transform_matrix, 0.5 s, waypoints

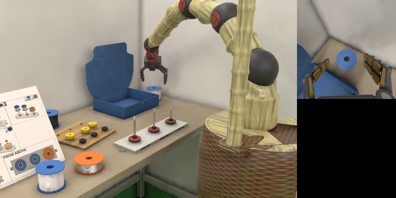R 871 -305 122, 38 -42 -82, -75 -67 0, 116. Base. Camera -512 947 596, 72 -63 -30, -66 -76 1
matrix: 0.548 -0.746 0.378 0.871 -0.616 -0.666 -0.421 -0.305 0.566 -0.002 -0.825 0.122; gripper: 0.116
base: 0.000 0.000 0.000

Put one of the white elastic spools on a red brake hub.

matrix: 0.544 -0.752 0.373 0.881 -0.621 -0.659 -0.424 -0.316 0.565 -0.001 -0.825 0.072
